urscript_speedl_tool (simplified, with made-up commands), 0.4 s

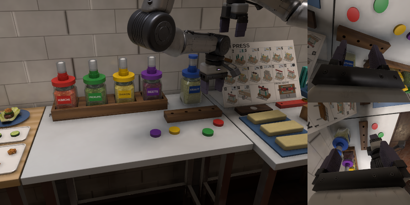R 307 166 984, 0 100 -1, 31 -1 -95, 94. L 228 367 882, 0 100 0, -92 0 -39, 55. Base. Camera 515, 0 44 90, 100 0 0

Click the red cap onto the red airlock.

right: speedl(in_tool([0.000, 0.000, 0.000, 0.00, 0.00, 0.00]), a=5)
right: rq_move(0)
left: speedl(in_tool([0.077, -0.049, 0.183, 0.00, 0.00, 0.00]), a=5)
left: rq_move(106)
set_base([0.000, 0.000, 0.000])
